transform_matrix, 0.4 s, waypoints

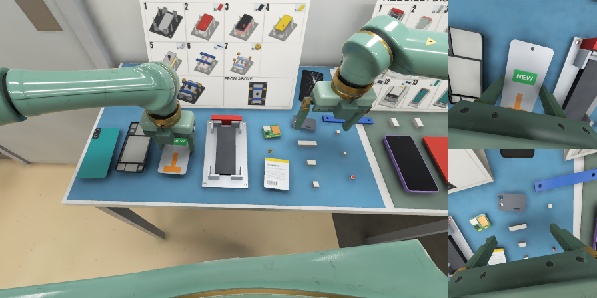R 437 -286 903, 0 0 -100, -13 -99 0, 110. L 448 86 848, -1 0 -100, -20 -98 0, 71. Base. Camera 147 -7 1323, 51 -5 -86, -11 -99 0
right matrix: 0.992 -0.129 0.004 0.437 -0.129 -0.992 -0.004 -0.286 0.004 0.003 -1.000 0.903; gripper: 0.110
left matrix: 0.980 -0.197 -0.006 0.448 -0.197 -0.980 -0.002 0.086 -0.005 0.003 -1.000 0.848; gripper: 0.071
base: 0.000 0.000 0.000

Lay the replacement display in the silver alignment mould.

right matrix: 0.992 -0.129 0.004 0.437 -0.129 -0.992 -0.004 -0.286 0.005 0.003 -1.000 0.902
left matrix: 0.981 -0.195 0.001 0.433 -0.195 -0.981 -0.014 0.037 0.004 0.014 -1.000 0.888; gripper: 0.067
